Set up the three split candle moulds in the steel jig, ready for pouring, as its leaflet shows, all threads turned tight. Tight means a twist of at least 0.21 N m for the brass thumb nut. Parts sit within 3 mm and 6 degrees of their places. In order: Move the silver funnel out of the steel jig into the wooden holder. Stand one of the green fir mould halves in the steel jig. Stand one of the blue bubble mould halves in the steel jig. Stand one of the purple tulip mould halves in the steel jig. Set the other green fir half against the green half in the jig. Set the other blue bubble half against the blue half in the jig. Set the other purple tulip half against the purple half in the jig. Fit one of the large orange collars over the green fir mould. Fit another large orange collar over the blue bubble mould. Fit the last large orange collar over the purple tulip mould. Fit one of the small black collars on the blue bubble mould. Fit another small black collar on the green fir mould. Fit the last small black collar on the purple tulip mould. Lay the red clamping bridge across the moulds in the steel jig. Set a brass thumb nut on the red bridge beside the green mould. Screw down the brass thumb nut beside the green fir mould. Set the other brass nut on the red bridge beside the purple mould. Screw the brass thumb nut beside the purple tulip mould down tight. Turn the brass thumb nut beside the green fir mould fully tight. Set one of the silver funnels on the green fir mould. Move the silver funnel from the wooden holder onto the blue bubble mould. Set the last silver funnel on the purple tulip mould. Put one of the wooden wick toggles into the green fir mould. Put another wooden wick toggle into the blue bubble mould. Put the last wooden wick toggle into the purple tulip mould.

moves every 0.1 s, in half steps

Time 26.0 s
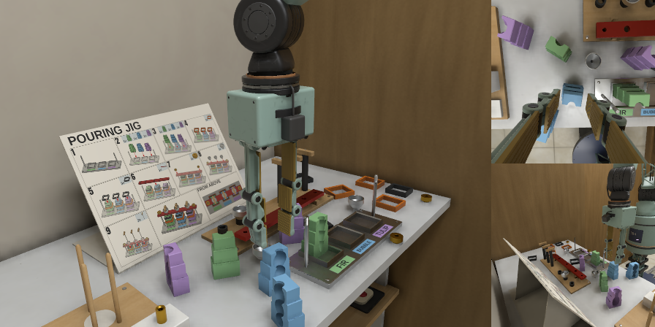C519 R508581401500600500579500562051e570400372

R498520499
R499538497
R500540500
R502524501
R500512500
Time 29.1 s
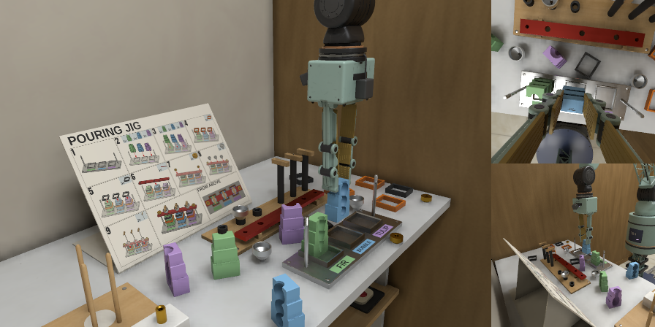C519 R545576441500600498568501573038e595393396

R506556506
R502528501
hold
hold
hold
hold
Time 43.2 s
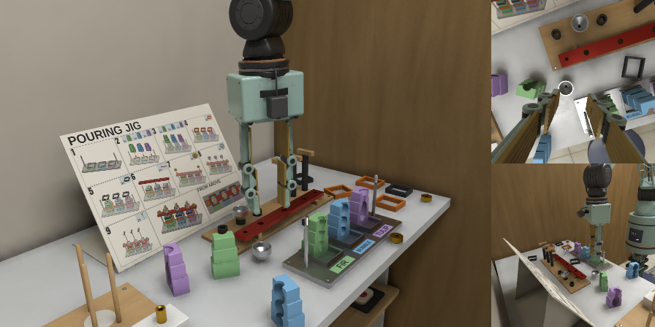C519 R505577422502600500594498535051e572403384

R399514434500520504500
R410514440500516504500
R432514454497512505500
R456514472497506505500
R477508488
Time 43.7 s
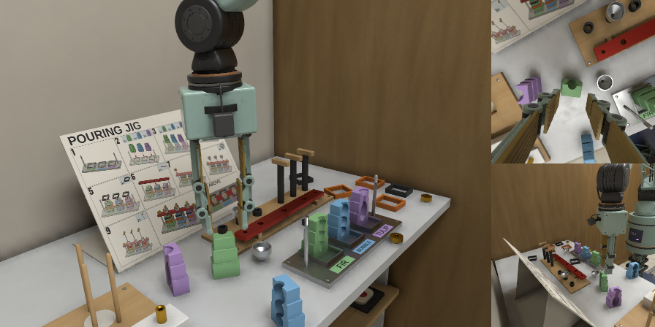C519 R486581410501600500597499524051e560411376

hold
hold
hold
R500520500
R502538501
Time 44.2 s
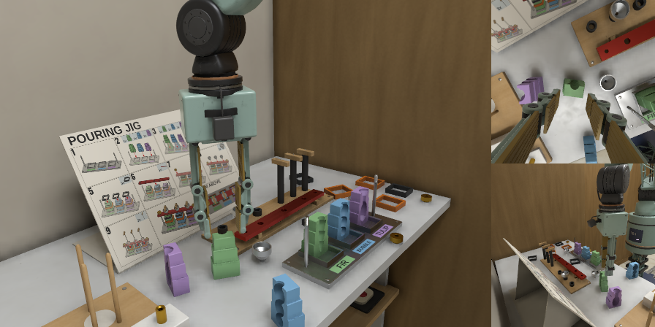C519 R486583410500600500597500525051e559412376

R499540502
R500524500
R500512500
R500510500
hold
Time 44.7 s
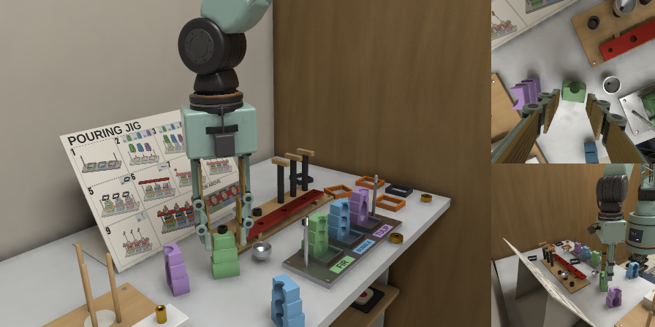C519 R486589410500600500597500525051e557416378

hold
R500500500500502500481
hold
R500500500500500500500
hold
hold
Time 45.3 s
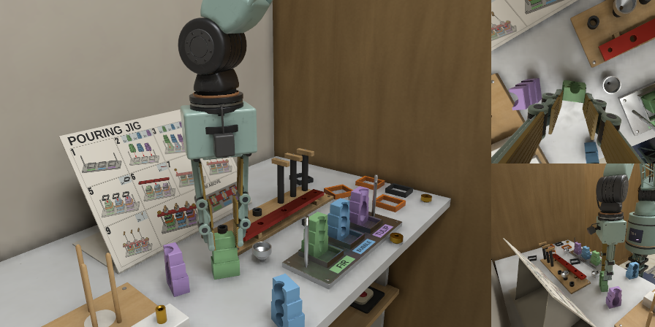C519 R486589410500600500597500524039e557416378

hold
hold
hold
R503472499500500500490
R509444500500498500500
R529414502500494500500
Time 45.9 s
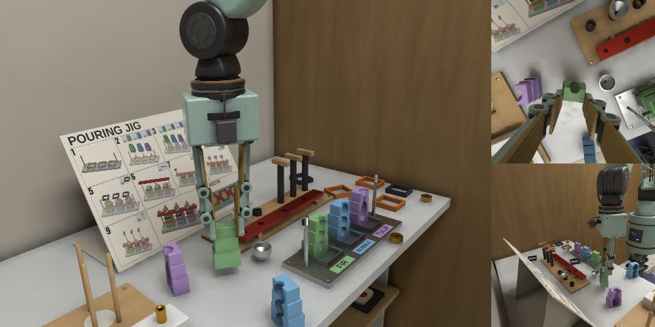C519 R487581410499600500597501525038e560412377

R547404501500490500500
R571406499498486499500
R584416500499480497500
R595428501498472495500
R602434500498468495500
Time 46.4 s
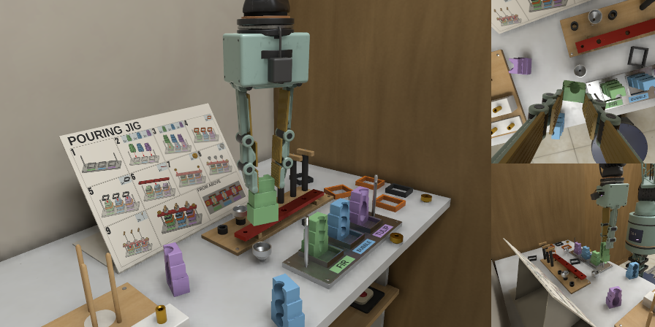C519 R508558410498600500590502543038e581391372

R604442501498466495500
R601450502498466495500
R593466505498468495500
R585488507498472495500
R569520510500480496500
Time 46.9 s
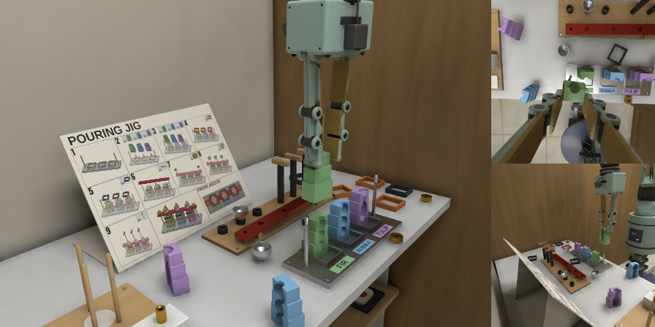C519 R533550411498600499574502567038e600378369

R556546514500486496500
R536576517500490496500
R522596519500492496500
R506602519501494498500
R497594514
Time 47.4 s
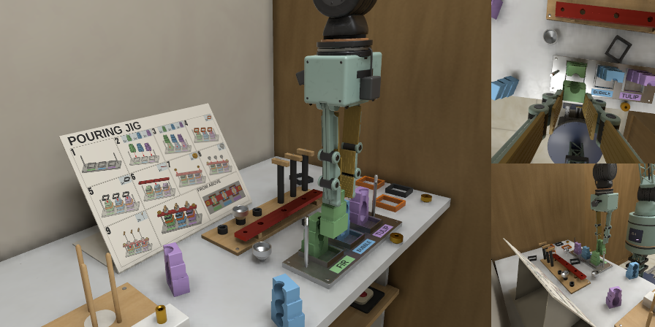C519 R540572416501600498569501572038e592386380

R494572511504498502500
R493548508
R496520503
hold
R500498500500500500500
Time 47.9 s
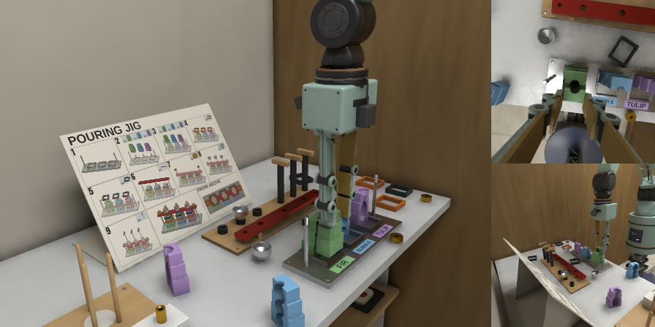C519 R539581417500600500569500573038e586393385

hold
hold
hold
R497504501
R494506503
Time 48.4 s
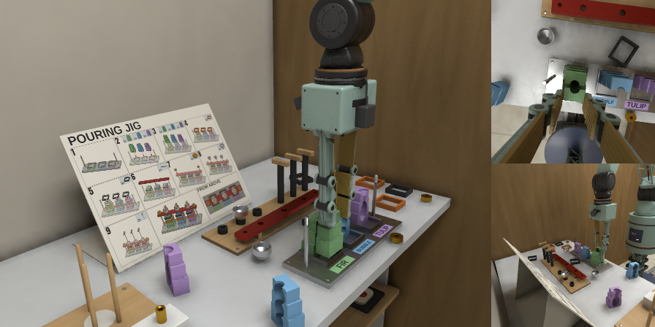C519 R538582417500600500568500573038e585394385

R495508504
R499508502
R500510500
R500508500
R500508500
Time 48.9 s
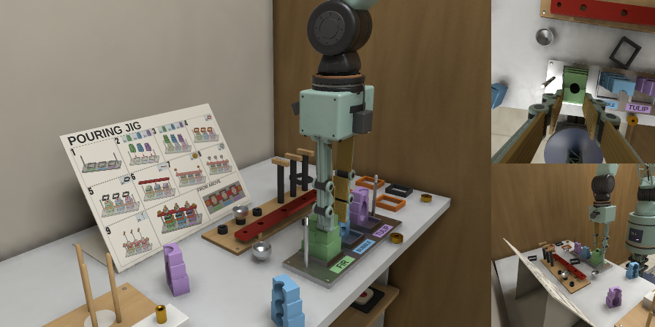C519 R538584418500600500568500573038e584395386

R500508500
R500510500
R500508500
R500506500
hold
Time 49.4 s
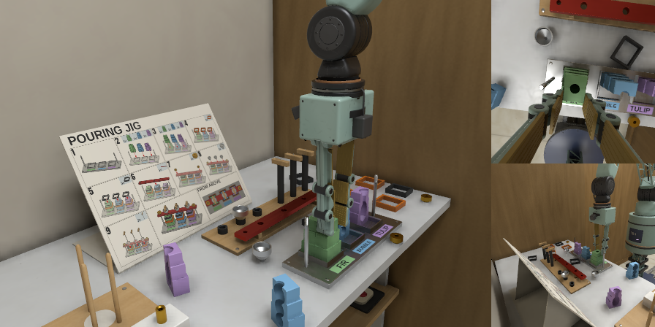C519 R538586418500600500569500573038e582397387

hold
R500502500500500500510
hold
hold
hold
hold
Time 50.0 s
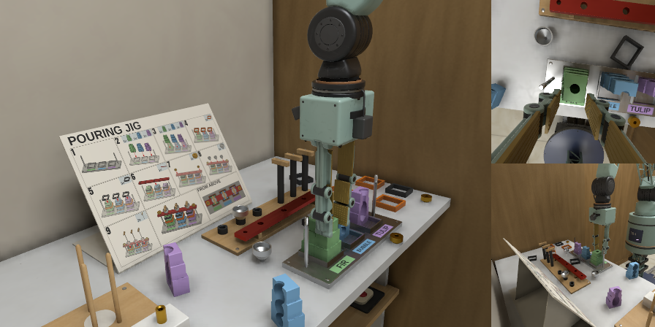C519 R538586418500600500568500573048e582397387

hold
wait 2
R500472500
R499444497500498500500
R495426488500494500500
R486428479498488499500
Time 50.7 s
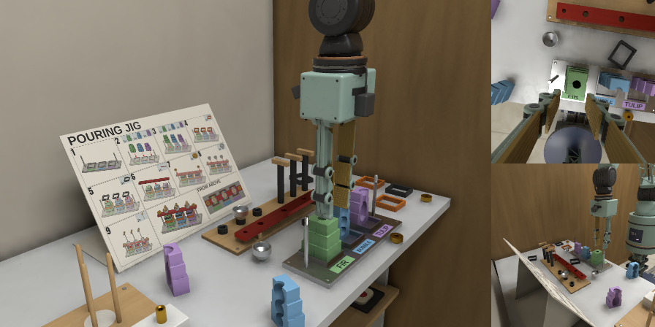C519 R537575416500600500566500575048e588391383

R479440464498476499500
R472458451498464499500
R462484439500448500500
R457504432500436500503
R457518429498428499500
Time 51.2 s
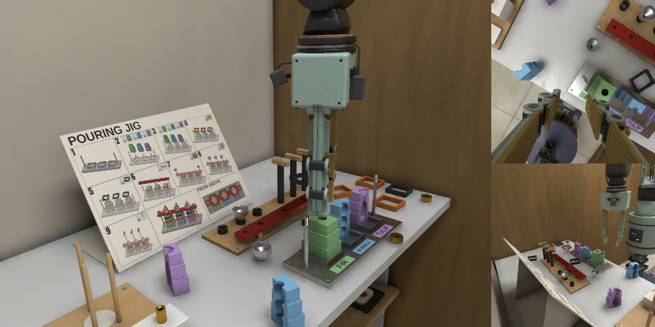C519 R528568401500600500527499596051e588386371

R458528430498426499500
R457534429497426501500
R456536426498430504500
R458536430498438504500
R463534434497450501500
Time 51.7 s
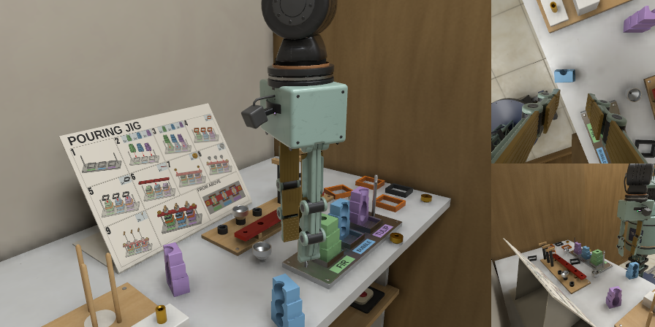C519 R517577382501600501464499593051e575392361

R470528450497468501500
R481522467496482503500
R492512485
hold
R500500500
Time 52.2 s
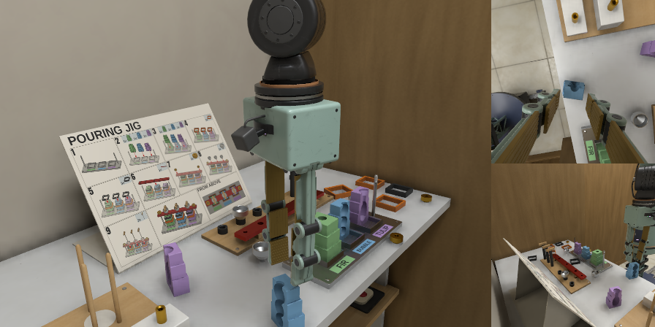C519 R513581376500600500453500588051e570395358

hold
R500504500500500500500
R500518500
R500536500
R500538500
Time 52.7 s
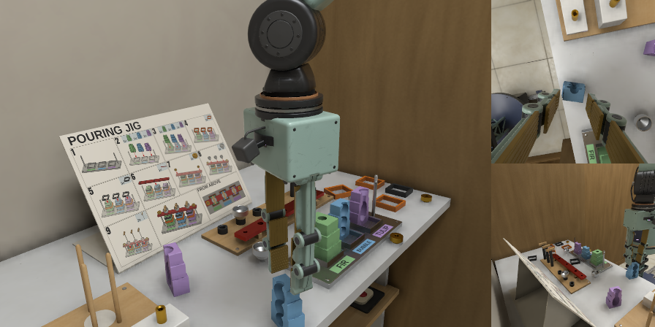C519 R513586376501600500453501588051e567397359

R500526500
R500514500
R501508498
hold
R500500500
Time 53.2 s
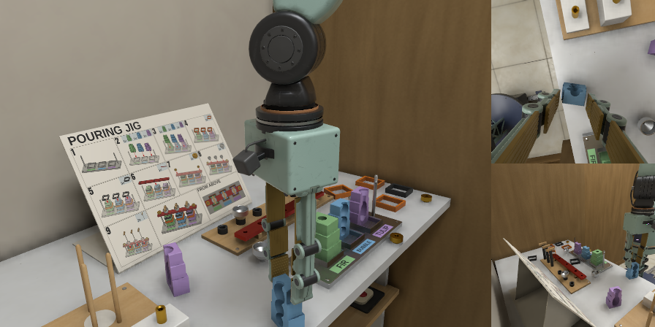C519 R513589376500600500453500588051e565400359

hold
R500500500500500500481
R500500500
hold
hold
hold
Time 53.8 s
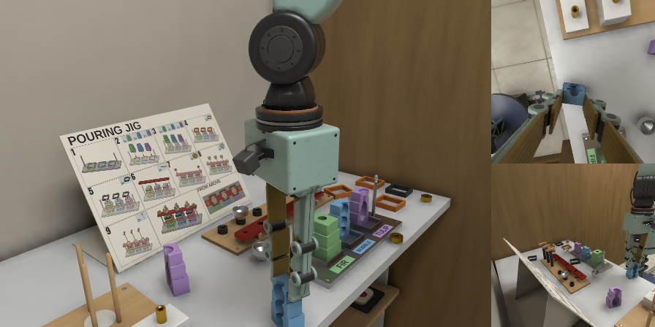C519 R513589376500600500453500588038e565400359

hold
hold
R500500500500500500490
hold
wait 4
R503470504500502500500
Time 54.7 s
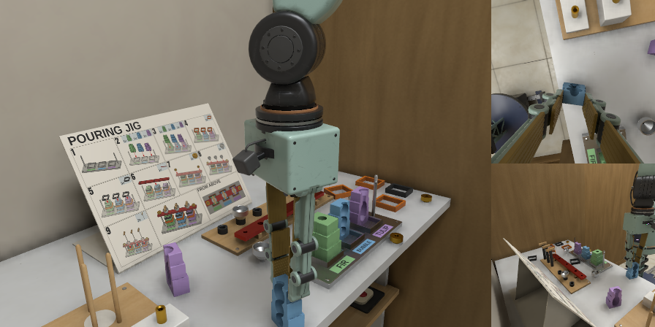C519 R513589376500600500453501588038e565400359

R509440509500504500500
R526414528500512500500
R541412550500522500500
R560420571498538499500
R569436583499550497500
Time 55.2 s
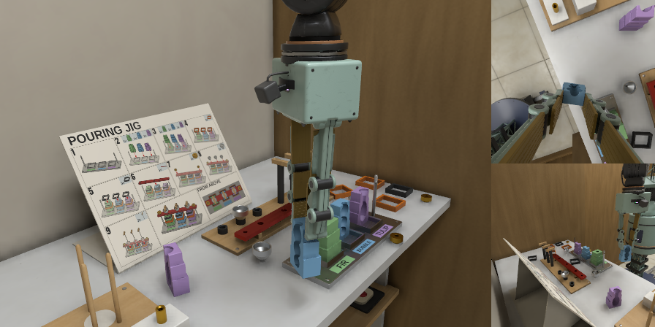C519 R523568388499600499474500596038e583386362

R576450591500562496500
R578456592502570496500
R579464597502574496500
R578474596502574496500
R571490593502568496500
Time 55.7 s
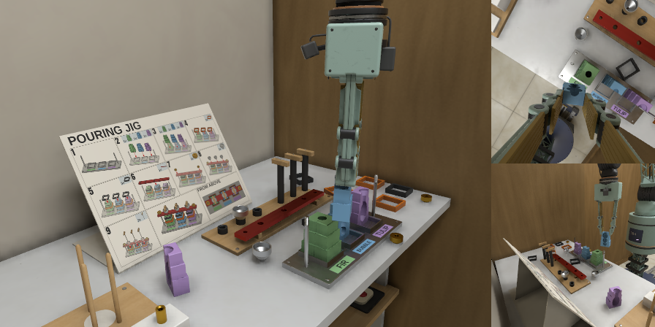C519 R544558413498600498538503593038e601379373

R561508585503558495500
R549536578505544496500
R536558572505534496500
R521580559504524497500
R506592544503516499500
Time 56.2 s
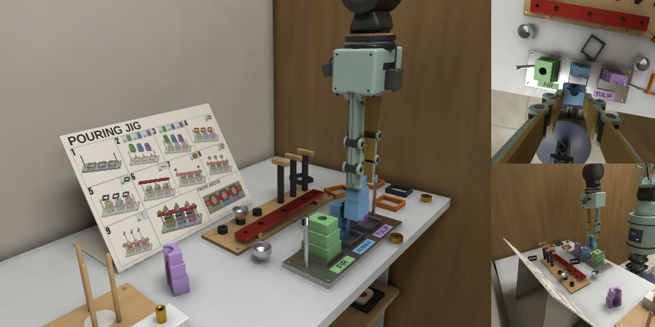C519 R554571431500600498566502575038e602385389

R497582526503508499500
R495556513504504500500
R497528505504502500500
hold
hold
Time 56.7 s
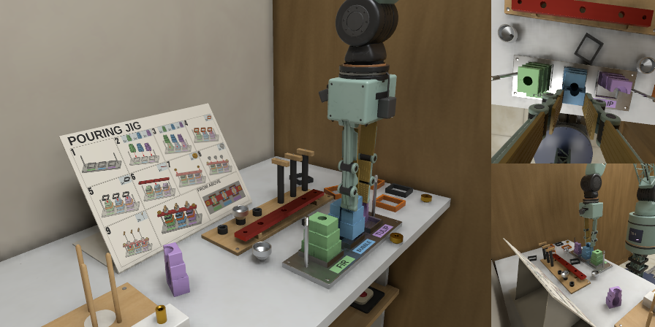C519 R553581434500600500569500573038e595393396

hold
hold
R496504503
R495506504
R495508504
R497508501
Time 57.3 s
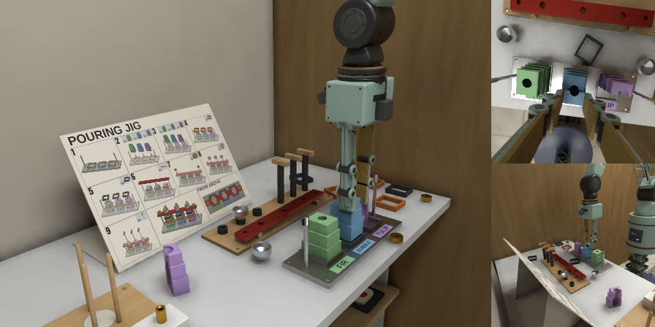C519 R552583435500600500569500573038e594394397

R500508500
R500508500
R500508500
R500510500
R500510500
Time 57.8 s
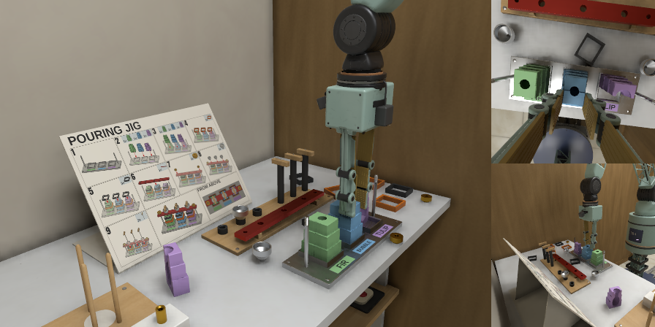C519 R552585434500600500569500573038e592396398

R500508500
R500506500
hold
hold
R500504500498500499510
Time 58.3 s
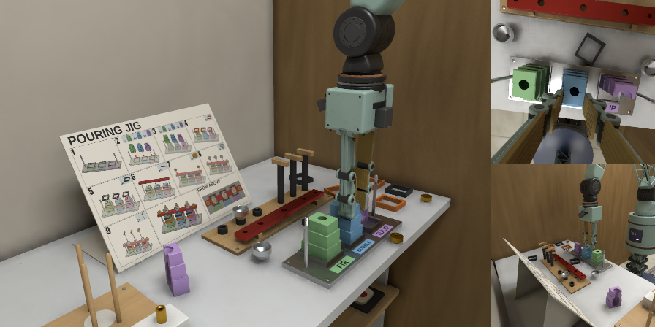C519 R552586435500600500569500573038e592396399

hold
R500502500500500500500
hold
hold
R500500500
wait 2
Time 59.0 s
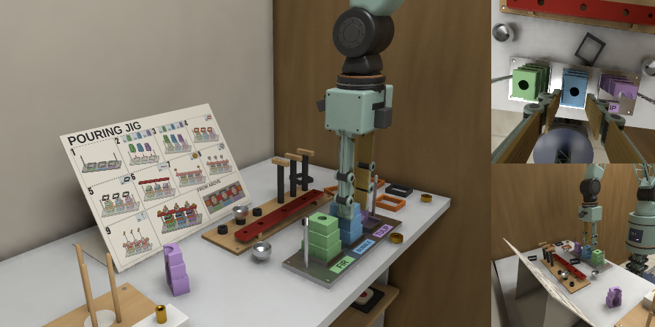C519 R552586435500600500569500573048e592397399

R500474500
R498446499
R488434496500498500500
R473444490500494500500
R443464479498484499500
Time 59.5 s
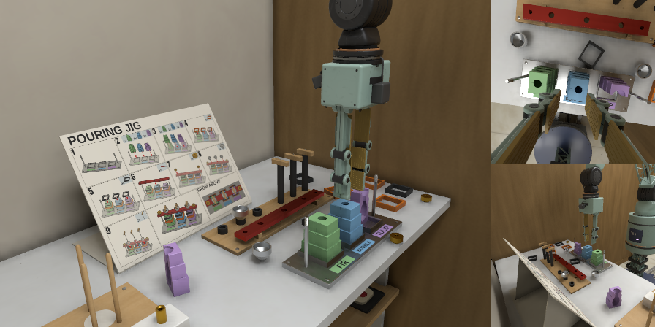C519 R548573433500600500566500575048e597390392

R415480468498474499500
R393498463500464500500
R386504459500456500500
R384506458499450502500
R382508457499446502503
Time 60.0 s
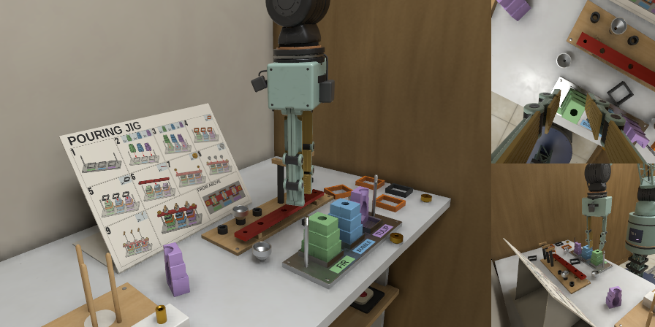C519 R519573423502600500533500594048e582395384

R387510457500442504500
R384510458500440504500
R384508458498442504500
R382508457498446504500
R384508458500450504500
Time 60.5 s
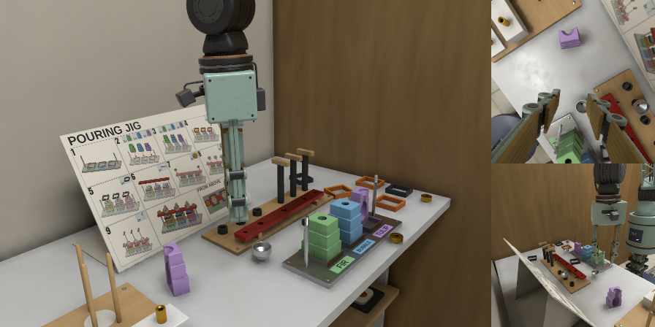C519 R492574413502600500486501599051e565406377

R386510459500454504500
R396516462499464506500
R409522467499474506500
R439526478500484504500
R465530488500492504500
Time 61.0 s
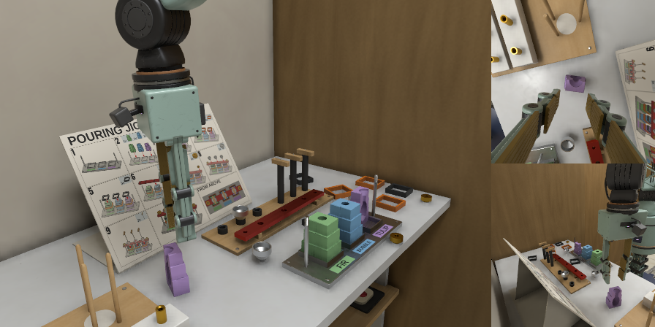C519 R466579403502600500456501590051e551420371

R488522498
hold
hold
hold
R500520500
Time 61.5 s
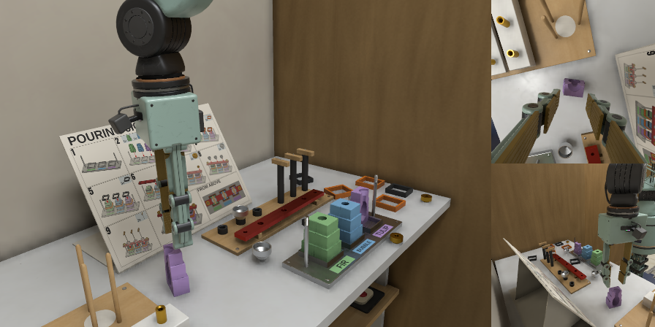C519 R465581403500600500456500590051e550421371

R500536500
R500538500
R500524500
R500514500
R500510500
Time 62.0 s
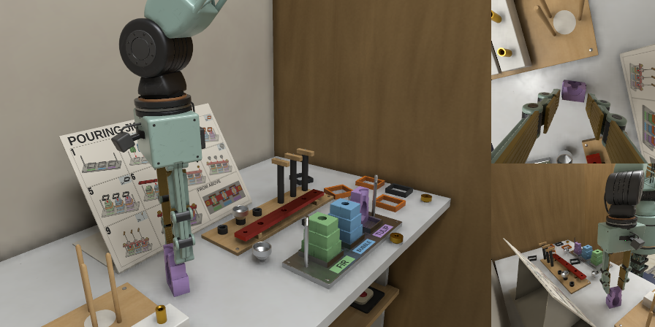C519 R465589403500600500456500590051e547425372

hold
hold
R500498500499500502481
hold
R500500500500500500500
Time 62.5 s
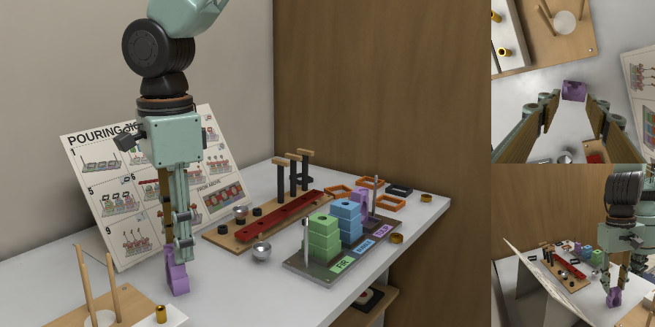C519 R465589403500600500456500590046e547425372

hold
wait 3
R500500500500500500490
hold
hold
hold
